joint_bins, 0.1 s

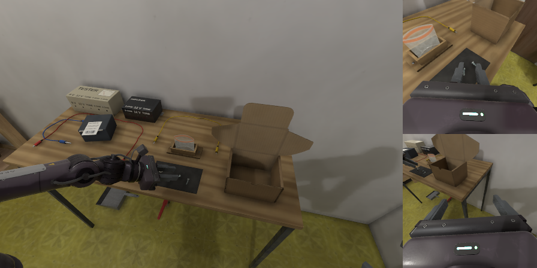R joints -5 122 -84 130 61 23 -112, 317 -363 144, 79 48 -38, 54 -84 5, 110. L joints 43 82 -77 115 -12 12 -122, 469 199 62, 47 -69 -55, -82 -57 0, 28. Torso joints 741. Base. Head 13 44. Camera 133 18 616, 70 16 -70, 22 -97 0

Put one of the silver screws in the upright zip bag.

128 128 128 128 128 128 128 255 127 127 128 127 130 126 127 65 128 128 128 128 128 128
